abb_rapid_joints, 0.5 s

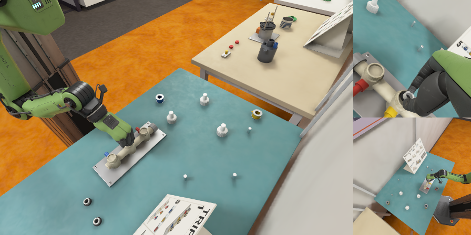R joints -6 9 122 -79 14, 440 -210 74, 1 -1 -100, 98 -18 1, 3, tips 15 34 124, 16 59 125, 7 45 64, -10 42 57. Torso joints 814. Base. Camera 741 -488 641, -22 59 -77, 95 31 -4
MoveAbsJ [-5.9,9.2,121.7,-79.0,14.4], vmax, fine, tool0;
g_MoveTo 3.1;
Set_thumb [15.4,33.9,124.2];
Set_index [15.9,59.0,125.2];
Set_middle [6.6,45.0,64.2];
Set_ring [-10.1,42.3,57.3];
Set_torso [814.4];
Set_base [0.0,0.0,0.0];

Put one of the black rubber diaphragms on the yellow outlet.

MoveAbsJ [-6.1,9.0,121.3,-78.4,14.3], vmax, fine, tool0;
g_MoveTo 0.0;
Set_thumb [15.4,38.9,123.2];
Set_index [16.8,54.0,124.2];
Set_middle [6.6,45.0,64.1];
Set_ring [-10.1,41.5,58.0];
